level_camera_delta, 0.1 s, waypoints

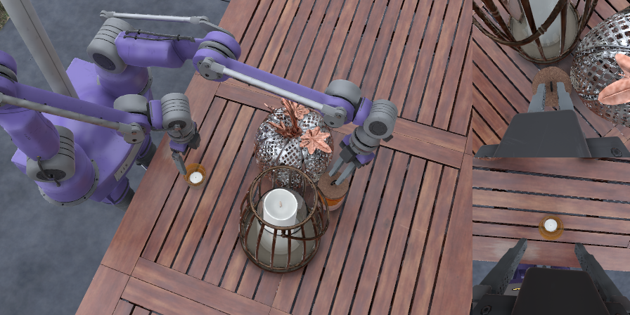R -192 1240 598, 0 100 0, -36 0 -93, 80. L 206 1249 535, -32 92 -20, -52 0 85, 18. Camera 1410, -5 90 43, 100 5 0

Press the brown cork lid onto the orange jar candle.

R499499500500500500500 L480430470500500500540
